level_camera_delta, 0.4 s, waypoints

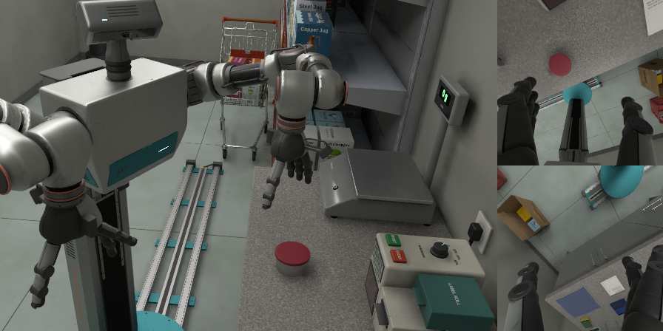R -256 553 605, 0 100 0, 55 0 83, 126, tips 0 -76 145, 23 102 129, 0 74 147, -23 102 129. L 111 561 915, 0 100 0, -55 0 -84, 126, tips 0 76 145, 23 -74 147, 0 -74 147, -23 -74 147. Base. Camera 855, 3 49 87, 100 -5 0

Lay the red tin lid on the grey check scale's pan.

R500500500t500501500i500501500r500501500 L508530515500505500482t500481504i500510502m500510502r500510502
